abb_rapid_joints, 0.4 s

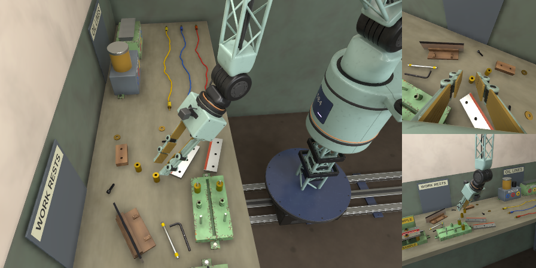R joints -20 44 130 0 -34 0, 782 274 105, 61 22 -76, 34 -94 -1, 40. Torso joints 220. Base. Camera 718 784 849, -7 -64 -77, -100 10 0
MoveAbsJ [-20.0,44.0,129.6,-0.2,-34.1,0.5], vmax, fine, tool0;
g_MoveTo 39.7;
Set_torso [220.0];
Set_base [0.0,0.0,0.0];

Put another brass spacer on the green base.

MoveAbsJ [-19.3,47.4,126.3,1.2,-33.4,-0.4], vmax, fine, tool0;
Set_base [0.1,0.0,0.0];
